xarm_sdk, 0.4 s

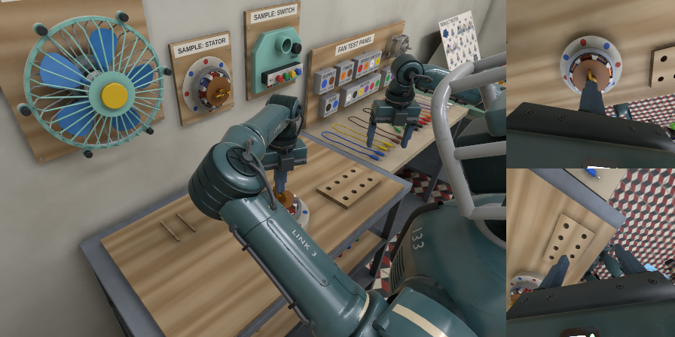R 369 -331 158, 0 0 -100, -71 -71 0, 84. L 462 0 129, 0 0 -100, -46 -89 0, 0. Base. Camera 39 463 642, 60 -54 -59, -67 -74 -1
right.set_servo_cartesian([368.5, -331.2, 158.3, -180.0, 0.0, -45.1])
right.set_gripper_position(652)
left.set_servo_cartesian([462.4, 0.1, 128.7, 179.9, 0.2, -27.6])
left.set_gripper_position(0)
base.move(0.0, 0.0, 0.0)

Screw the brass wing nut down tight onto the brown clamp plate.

left.set_servo_cartesian([462.7, -1.3, 129.0, 179.9, 0.3, -27.6])
left.set_gripper_position(216)
